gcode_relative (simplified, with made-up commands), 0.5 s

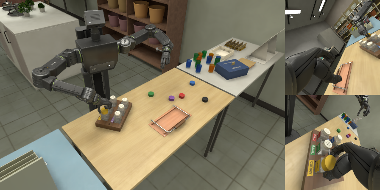R 474 -126 108, 0 -1 -100, -21 98 -1, 54, tips 12 6 105, 20 73 105, 5 72 105, -8 34 55, -18 33 50. L 401 358 252, 38 -32 -86, -66 55 -50, 49, tips 13 -8 105, 20 -70 105, 5 -70 105, -8 -34 55, -17 -32 50. Base. Camera 1409 -392 970, -68 40 -61, 49 87 2

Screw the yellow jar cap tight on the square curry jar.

T1 G91 G1 X-0.7 Y0.6 Z0.9 A0.1 B0.2 C17.9 S40.2
T1 M100 (thumb) 0.0 3.9 0.1
T1 M100 (index) 0.0 -8.7 0.1
T1 M100 (middle) 0.0 -9.1 0.1
T2 G91 G1 X0.0 Y0.0 Z0.0 A0.0 B0.0 C0.0 S48.5
